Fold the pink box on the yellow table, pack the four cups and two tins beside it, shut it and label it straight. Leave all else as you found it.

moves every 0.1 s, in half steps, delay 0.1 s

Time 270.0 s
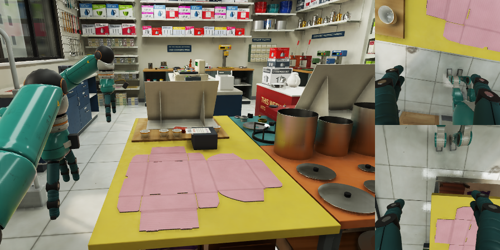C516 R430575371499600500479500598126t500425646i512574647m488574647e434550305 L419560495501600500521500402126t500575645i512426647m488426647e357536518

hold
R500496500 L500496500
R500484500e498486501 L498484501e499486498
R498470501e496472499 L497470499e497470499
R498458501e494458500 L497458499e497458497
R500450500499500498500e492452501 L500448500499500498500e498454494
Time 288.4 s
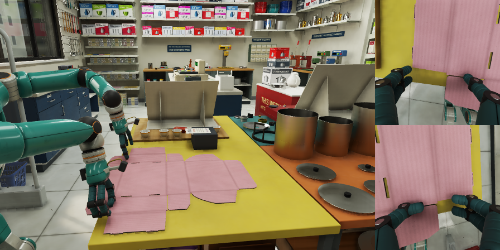C516 R443607394520596479504477403047t500468629i512532631m488532630e399536341 L433600498517598514513511402101t500560645i512442647m488442647e377528548

Lt500496501
hold
Rt500498503
R490498497 L497500503
R482472498498502501500 L498478501506502504500
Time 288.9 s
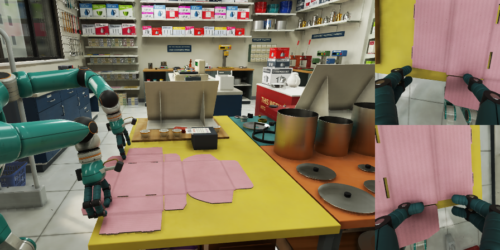C516 R441607394520596479504477403047t500468629i512532631m488532630e399536340 L431600498517598513513511402101t500560646i512442647m488442647e376528548

R477460508509516495500 L512466487
R474470528523536487500t500500499 L528474466502502499500t500500499
R474492539531550485500 L541490454500502500500t500502499
R475500543532554482500t500501498 L547500447497502499500
R475500543534554482500 L548502445
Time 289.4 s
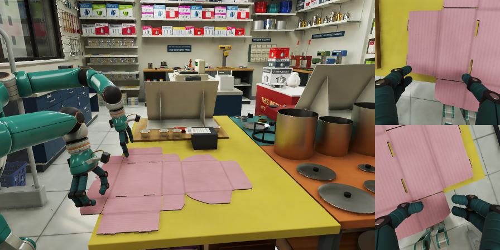C516 R434600400524596489474495403049t500467631i512532631m488532630e397535337 L437595491516598514512513402099t500558646i512442647m488442647e381527542

R473500544534554482500t500500499 L546504445497502499500
R473500544534554483500 L546504445497502499500
R475502543534552483500 L547506447497502499500
R475502543536554481500e505530513 L546506445497502497500
R473502544534554482500 L546506445
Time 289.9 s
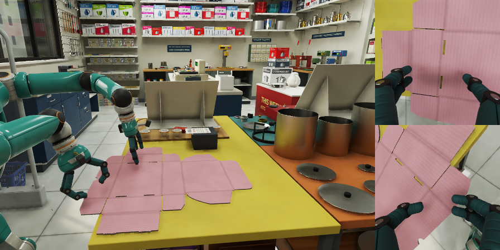C516 R428600413540592503433531432048t500467629i512532631m488532630e397542337 L450596475517598512510510401100t500559645i512442647m488442647e390530526

R473502544534554482500 L545506448497500499500
R474502545534554482500 L544506450497502499500
R478510540531548485500 L540510456497502497500
R484522531525538487500 L531514463
R492536520516524492500 L521520476
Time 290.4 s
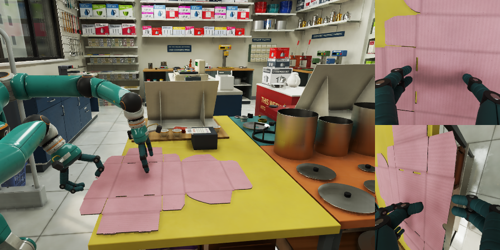C516 R421601424558582505420558483048t500467629i512532631m488532630e399555347 L462598461518598509509507401100t500559645i512442647m488442647e396534507

R499548509507510495500 L509524488
R503542501 L501520497
R502520499500500500500 L498512501
Lt500501500
hold
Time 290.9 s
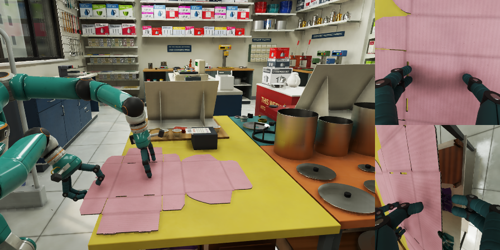C516 R421610426561579505421561492048t500467629i512532631m488532630e397563350 L464601459519598508509506401100t500558645i512442647m488442647e396536503

hold
L499512503
L499518503t500502501
L498522501
L498524501
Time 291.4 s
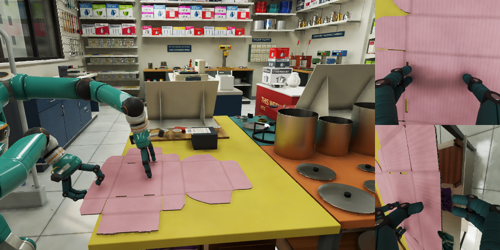C516 R421609426561579505421561492048t500467629i512532631m488532630e398563350 L464601459519598507509505401100t500559645i512442647m488442647e396536503

L498526501
hold
L498526501
hold
hold
